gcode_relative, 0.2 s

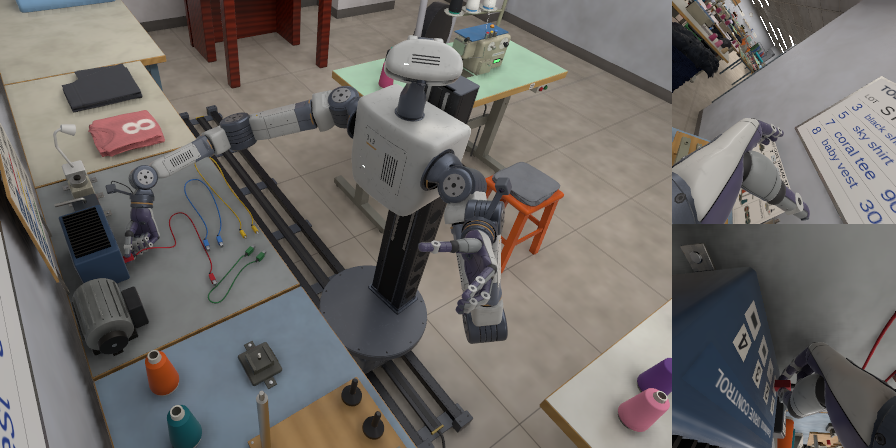R 772 -306 850, 74 66 -13, -22 6 -97, 0, tips 10 42 121, 15 62 126, 7 45 63, -10 42 56, -22 41 51. L 447 432 1269, 96 -23 13, -24 -97 1, 96, tips 15 12 123, 21 -106 124, 4 -106 125, -13 -107 122, -28 -104 102. Base. Camera 934 645 1851, -50 -49 -71, -75 65 8

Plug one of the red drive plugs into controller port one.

T1 G91 G1 X-2.8 Y-1.7 Z-1.5 A0.0 B0.0 C0.0 S0.2
T1 M100 (index) 0.7 -1.1 -1.7
